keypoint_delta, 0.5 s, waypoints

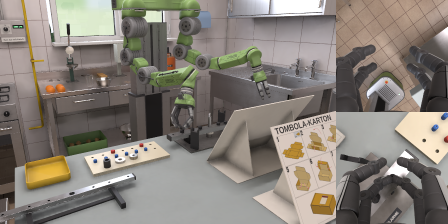R 55 455 1190, -17 86 -48, -94 1 35, 16, tips 18 -16 146, 18 16 147, -18 6 144, -18 -7 145. L 571 415 1594, 33 94 -6, -18 0 -98, 57, tips 18 37 146, 18 -36 147, -18 -36 147, -18 37 147. Base. Camera 554, 0 31 95, 100 1 0

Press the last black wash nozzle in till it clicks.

R499509499504502500495501503t500500501i500500500m500488497r500513494 L500500499500501496501501505t500500500i500500500m500500500r500500500 B500500500
